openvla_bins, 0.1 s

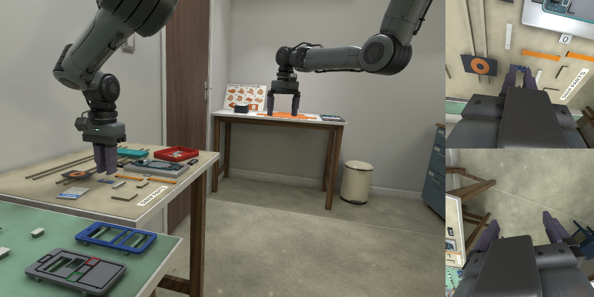R 234 -140 1042, -4 97 24, 97 -2 26, 94. L -308 53 703, -4 97 24, 96 11 -26, 20. Base. Camera 268, 4 -97 -24

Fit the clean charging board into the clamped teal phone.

128 128 128 128 128 128 255 128 131 129 128 128 128 54 128 128 128
